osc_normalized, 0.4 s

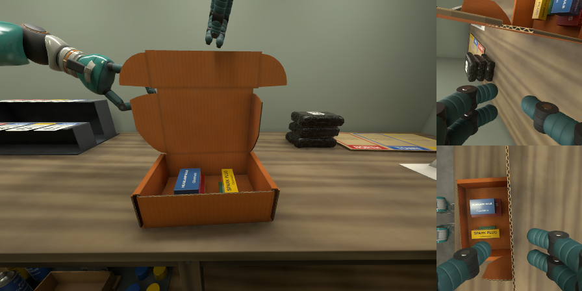R 541 -13 1148, -1 24 -97, 100 2 0, 34, tips 0 -26 145, 12 25 147, -12 25 147. L 608 168 1026, 5 -88 -47, -13 46 -88, 22, tips 0 20 145, 12 -19 146, -12 -19 146. Base. Head -2 23. Camera 200 -4 1056, 92 -4 -38, -4 -100 0

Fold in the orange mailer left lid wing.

[0.000, 0.000, 0.000, 0.000, 0.000, 0.000, 0.46, 0.000, 0.000, 0.000, 0.000, 0.000, 0.000, 0.000, 0.000, 0.000, -0.022, 0.054, -0.321, -0.089, -0.104, -0.144, 0.65, 0.000, 0.000, 0.000, 0.000, 0.000, 0.000, 0.000, 0.000, 0.000, 0.000, 0.000, 0.000, 0.000, 0.000]
